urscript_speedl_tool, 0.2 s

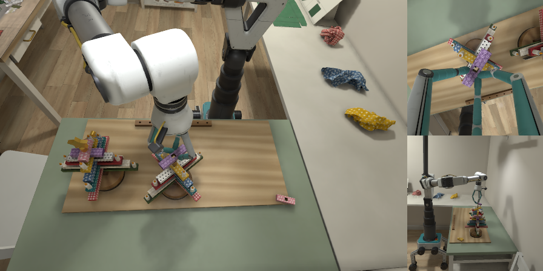R -29 495 240, 2 100 -2, -70 2 72, 12, tips 0 -18 198, 4 9 195, -4 9 196. Base. Camera 740, 8 85 51, 100 -9 0

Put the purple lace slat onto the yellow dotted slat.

speedl(in_tool([-0.003, -0.002, 0.036, 0.01, 0.07, -0.02]), a=5)
rq_move(205)
set_thumb([0.000, 0.000, 0.000])
set_index([0.000, 0.000, 0.000])
set_middle([0.000, 0.000, 0.000])
set_base([0.000, 0.000, 0.00])
